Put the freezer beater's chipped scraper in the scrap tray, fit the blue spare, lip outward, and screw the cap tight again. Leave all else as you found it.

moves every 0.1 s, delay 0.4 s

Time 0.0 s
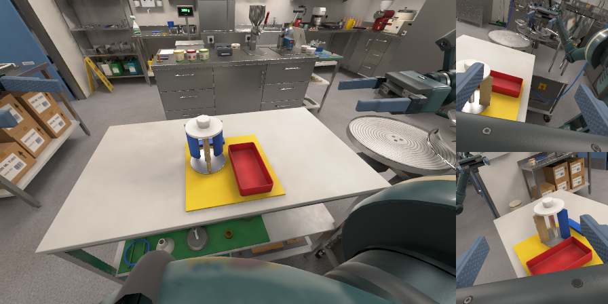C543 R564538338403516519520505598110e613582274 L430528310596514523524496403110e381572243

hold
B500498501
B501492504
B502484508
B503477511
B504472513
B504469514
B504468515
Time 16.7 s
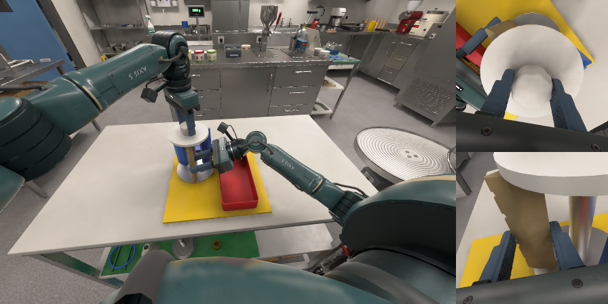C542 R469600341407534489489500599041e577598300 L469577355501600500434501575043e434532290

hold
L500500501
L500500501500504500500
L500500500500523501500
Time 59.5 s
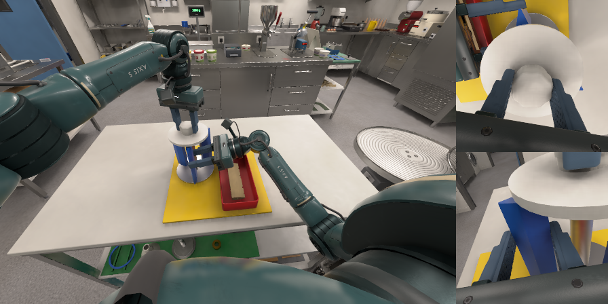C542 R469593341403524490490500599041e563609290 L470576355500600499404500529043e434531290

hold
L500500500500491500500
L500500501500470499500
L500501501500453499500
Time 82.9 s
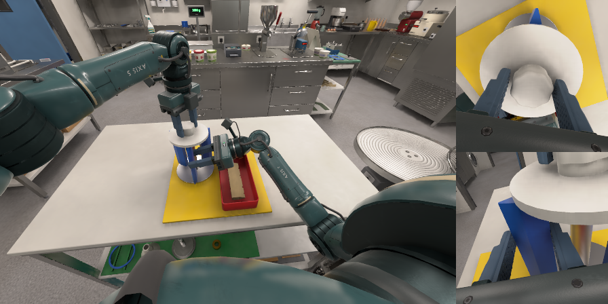C543 R468590340403524490489500599041e563606290 L469574355500600500545500590052e433527289

L500500500499471500500
L500500500
hold
hold
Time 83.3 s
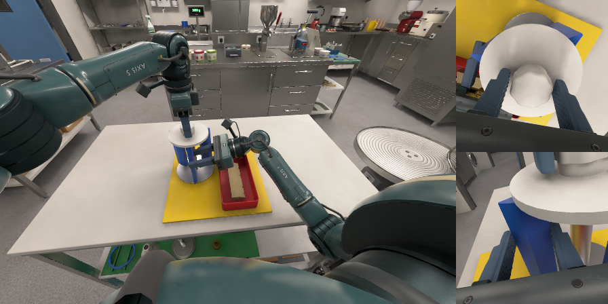C543 R468590340403524490489500599041e562606290 L469574355500600500469500595052e433526289

L500500500500500500460
L500500500500500500460
L500500500500500500460
L500500501501500500460
L500500501501505500490
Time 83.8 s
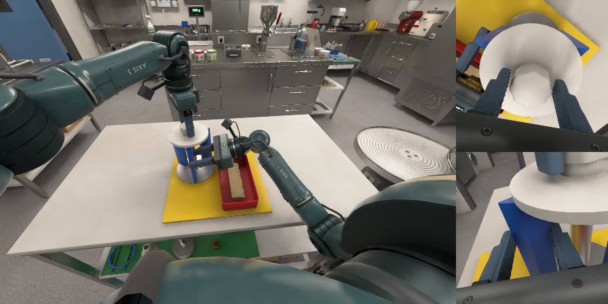C543 R468590340403524490489500599041e562606290 L469574355500600499454500589052e434526289

L500500501501524500490
L500500501501544500490
L500500501501553500500
L500500501501554501500
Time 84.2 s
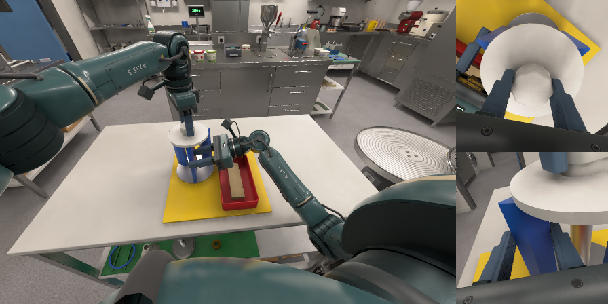C543 R468590340403524490489500599041e562606290 L469574355500600499454501589043e433526289

L500500501501554501500
L500500501501554500500
L500500501501554500500
L500500501501554500500
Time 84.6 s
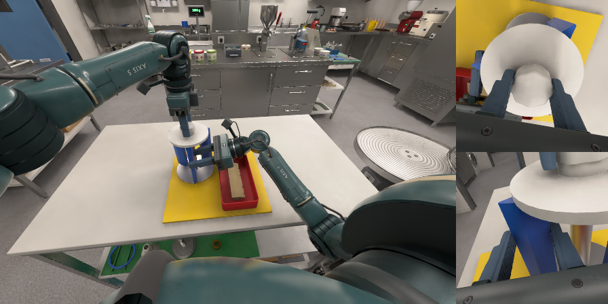C543 R468590340403524490489500599041e562606290 L469574355500600499506501600043e433527289

L500500501501553500500
L500500501501553500500
L500500501501554500500
L500500501501554500500
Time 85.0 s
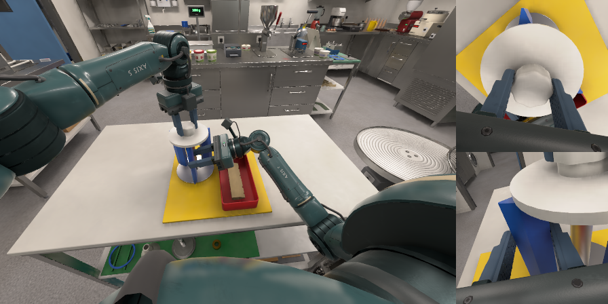C543 R468590340403524490489500599041e562606290 L469574355500600499576501565043e434527289

L500500501501554500500
L500500501501554500500
L500500501501554500500
L500500501501554500500
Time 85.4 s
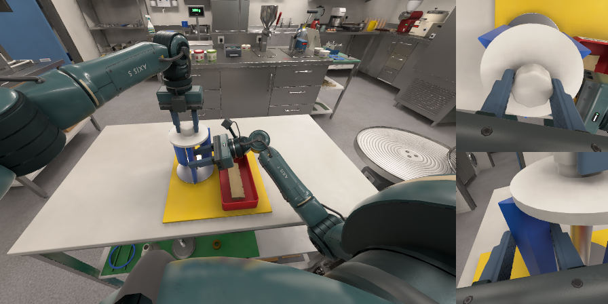C543 R468590340403524490489500599041e562606290 L469574355500600499600500491043e433527289

L500500501501554500500
L500500501501553500500
L500500501501553500500
L500500501501554500500
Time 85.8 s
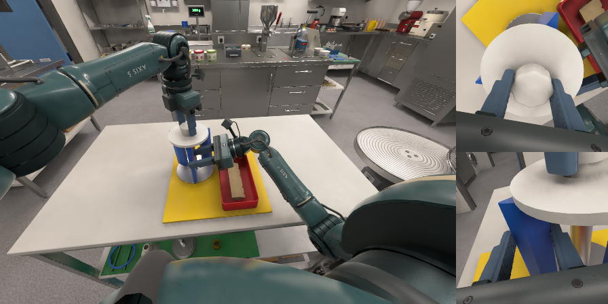C543 R468590340403524490489500599041e563606290 L469574355500600500562500422043e433528289

L500500501501554500500
L500500501501552500500
L500500501501545500500
L500500501501536500500
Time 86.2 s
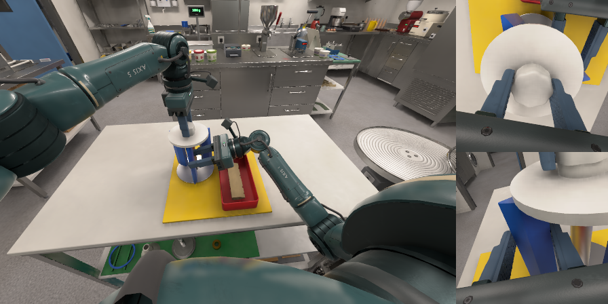C543 R468590340403524490489500599041e562606290 L469574355500600499488499401043e433528289

L500500501501528500500
L500500501501521500500
L500500501501516500500
L500500501501512500500
